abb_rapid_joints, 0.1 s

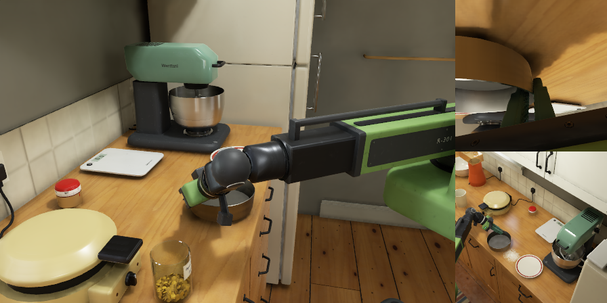R joints -80 126 -48 -85 78, 357 623 958, 75 -5 -66, -3 99 -10, 10. Torso joints 627. Camera -339 957 1417, 78 -49 -39, -53 -85 -1
MoveAbsJ [-79.7,125.7,-48.3,-85.0,77.6], vmax, fine, tool0;
g_MoveTo 9.8;
Set_torso [627.5];

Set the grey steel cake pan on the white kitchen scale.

MoveAbsJ [-79.7,125.2,-48.4,-85.1,77.6], vmax, fine, tool0;
g_MoveTo 0.0;
Set_torso [654.3];
